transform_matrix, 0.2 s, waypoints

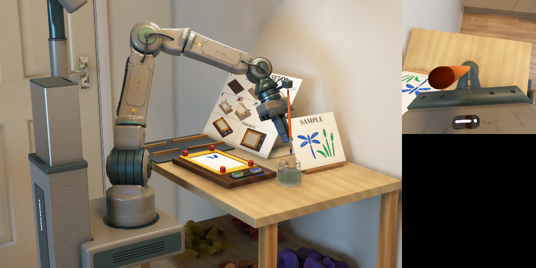R 504 -167 143, 12 -48 -87, -97 -24 0, 6. Base. Camera -645 -1563 631, 50 83 -25, 85 -52 -1
matrix: 0.207 -0.970 0.123 0.504 -0.841 -0.241 -0.485 -0.167 0.500 -0.003 -0.866 0.143; gripper: 0.006
base: 0.000 0.000 0.000

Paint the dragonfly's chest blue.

matrix: 0.208 -0.970 0.127 0.507 -0.839 -0.243 -0.487 -0.173 0.503 -0.006 -0.864 0.143; gripper: 0.000
